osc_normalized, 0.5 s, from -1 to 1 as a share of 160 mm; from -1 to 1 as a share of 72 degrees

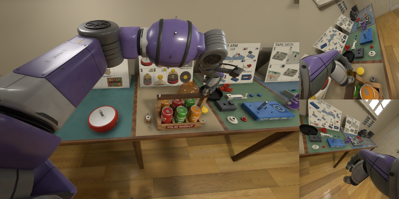R 408 -400 268, 0 0 -100, 94 -34 0, 22, tips 15 28 125, 23 65 125, 6 65 125, -10 40 66. L 602 -17 197, 0 1 -100, -92 39 0, 17, tips 15 -30 124, 24 -62 125, 6 -63 125, -11 -43 56. Base. Head 29 44. Camera 174 40 482, 63 35 -69, 49 -87 0

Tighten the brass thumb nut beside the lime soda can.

[0.000, 0.000, 0.000, 0.000, 0.000, 0.000, 0.55, 0.000, 0.000, 0.000, 0.000, 0.000, 0.000, 0.000, 0.000, 0.000, 0.000, 0.000, 0.000, -0.005, 0.003, 0.001, -0.003, -0.003, -0.665, 0.96, -0.007, 0.023, 0.005, -0.002, -0.008, 0.002, -0.003, -0.006, 0.002, 0.000, 0.000, 0.000, 0.000, 0.000, 0.000, 0.000, 0.000]
